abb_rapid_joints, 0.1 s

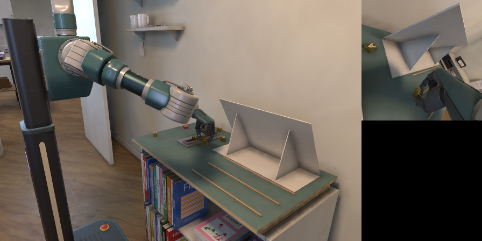R joints 56 49 -75 106 32 -105 104, 506 -256 139, -13 -10 -99, 58 -82 1, 10, tips 15 30 124, 16 65 125, 6 45 63, -10 42 56, -22 41 51. Torso joints 653. Base. Camera -161 -1015 569, 55 77 -32, 81 -58 -1
MoveAbsJ [55.7,48.8,-75.2,106.0,32.4,-105.1,104.0], vmax, fine, tool0;
g_MoveTo 10.2;
Set_thumb [15.3,29.9,124.0];
Set_index [16.0,65.4,124.9];
Set_middle [6.3,44.7,62.8];
Set_ring [-9.8,41.9,56.0];
Set_little [-21.8,41.5,50.9];
Set_torso [653.2];
Set_base [0.0,0.0,0.0];

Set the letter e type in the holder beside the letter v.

MoveAbsJ [57.7,37.8,-74.7,97.2,36.6,-114.7,115.3], vmax, fine, tool0;
g_MoveTo 0.0;
Set_thumb [16.0,40.1,121.4];
Set_index [17.2,55.4,122.0];
Set_middle [6.3,44.7,62.7];
Set_ring [-9.9,41.7,56.5];
Set_little [-21.5,41.5,50.9];
Set_base [0.0,0.1,0.0];
